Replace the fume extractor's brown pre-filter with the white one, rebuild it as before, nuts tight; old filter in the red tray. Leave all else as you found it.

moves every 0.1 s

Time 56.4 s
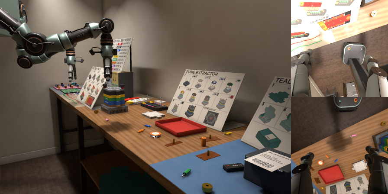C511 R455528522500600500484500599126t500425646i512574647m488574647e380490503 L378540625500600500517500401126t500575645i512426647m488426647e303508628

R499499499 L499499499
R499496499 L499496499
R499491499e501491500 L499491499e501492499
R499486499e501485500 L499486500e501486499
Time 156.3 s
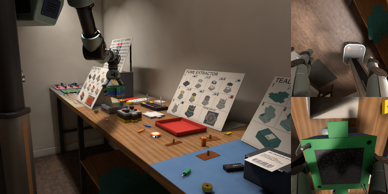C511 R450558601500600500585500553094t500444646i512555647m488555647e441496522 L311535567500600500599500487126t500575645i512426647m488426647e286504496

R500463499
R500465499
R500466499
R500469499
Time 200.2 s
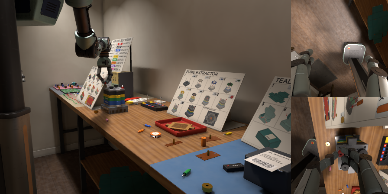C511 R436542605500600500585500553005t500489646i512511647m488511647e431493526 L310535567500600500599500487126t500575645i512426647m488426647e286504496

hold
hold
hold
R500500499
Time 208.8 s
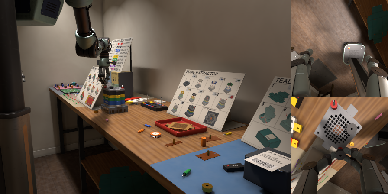C511 R436542606500600500471500404016t500483646i512517647m488517647e431493526 L311535567500600500599500487126t500575645i512426647m488426647e286504496

R500502499
R500503499
R501502499
hold
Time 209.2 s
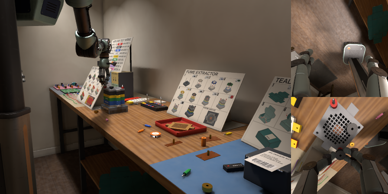C511 R436544606500600500471500404016t500483646i512517647m488517647e431493526 L311535567500600500599500487126t500575645i512426647m488426647e286504496

hold
hold
R500503499
R500506499500503500500
R501505498500523500500
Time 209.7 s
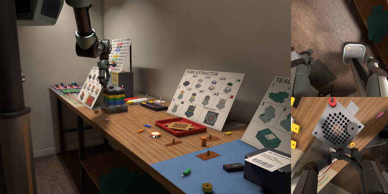C511 R436546606500600500466500406016t500483646i512517647m488516647e431493526 L311535567500600500599500487126t500575645i512426647m488426647e286504496

R502501499500545500500
R501500498500557500500m500491496
R501500498500560500500t500512496i500492497m500490496
R501500498500560500500t500511496
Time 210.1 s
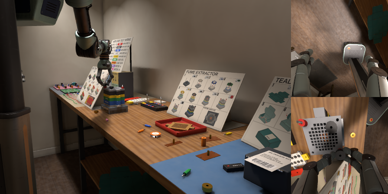C511 R436546605500600500409500460016t500483646i512516646m488516647e432493526 L311535567500600500599500487126t500575645i512426647m488426647e286504496

R501500498500560500500t500510496i500494498m500492497
R501500498500559500500t500511496i500493498m500491497
R501500498500559500500t500512495i500492497m500490496
R501500498500560500500t500513495i500491497m500489496
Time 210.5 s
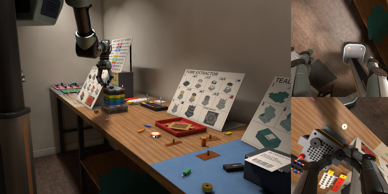C511 R436546605500600500409500541016t500483645i512516646m488516647e432493526 L311535567500600500599500487126t500575645i512426647m488426647e286504496

R500500498500560500500
R500500498500560500500
R500500498500559500500
R500500499500560500500
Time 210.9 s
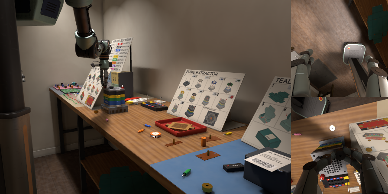C511 R436546605500600500472500596016t500483645i512516646m488516647e431493525 L311535567500600500599500487126t500575645i512426647m488426647e286504496

R500500499500560500500
R500500499500560500500
R500500499500560500500
R500500499500560500500
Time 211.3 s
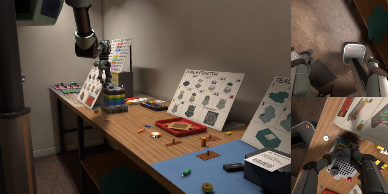C511 R436546605500600500555500584016t500483645i512516646m488516647e431493525 L311535567500600500599500487126t500575645i512426647m488426647e286504496

R500500499500559500500
R500500500500559500500
R500500500500559500500
R501500500501560500500
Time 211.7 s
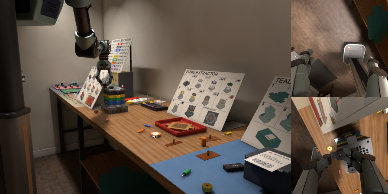C511 R435546605500600500599500515016t500483645i512516646m488516647e431493526 L311535567500600500599500487126t500575645i512426647m488426647e286504496

R501500500501561500500
R501500500500561500500
R501500500500559501500
R501500499500559501500t500511496i500493498m500491497
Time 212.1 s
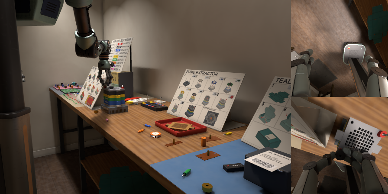C511 R436546605500600500575500434016t500483645i512516646m488516647e431493526 L311535567500600500599500487126t500575645i512426647m488426647e286504496

R501500499500560500500t500505499i500497499m500496499
R501500499500558500500t500499500i500501500m500501500
R501500499500526500500t500498500i500502500m500502500
R500499499500480500500t500497500i500503500m500503500
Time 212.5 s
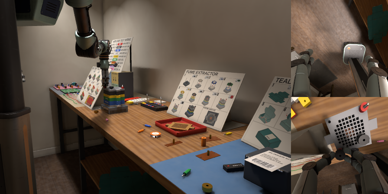C511 R436546605500600500532500405020t500481646i512518646m488518647e431493526 L311535567500600500599500487126t500575645i512426647m488426647e286504496

R500499499500450500500t500497500i500504500m500504500
R500498498500442500500t500497500
R500498498500441500500i500501500
R500499498501441500500i500501500
